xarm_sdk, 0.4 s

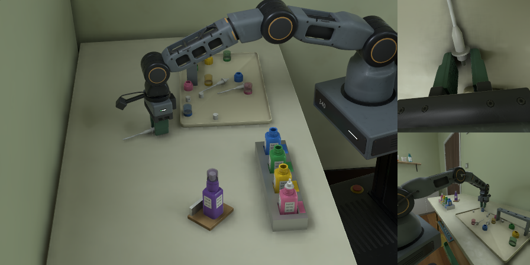R 676 -89 15, 0 0 -100, 0 -100 0, 21. Base. Camera 1086 1373 1082, -27 -76 -58, -93 36 -3
arm.set_servo_cartesian([676.1, -88.6, 14.7, -179.9, 0.0, -0.1])
arm.set_gripper_position(194)
base.move(0.0, 0.0, 0.0)

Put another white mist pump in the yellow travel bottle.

arm.set_servo_cartesian([676.1, -88.6, 14.7, -179.9, -0.1, -0.1])
arm.set_gripper_position(4)
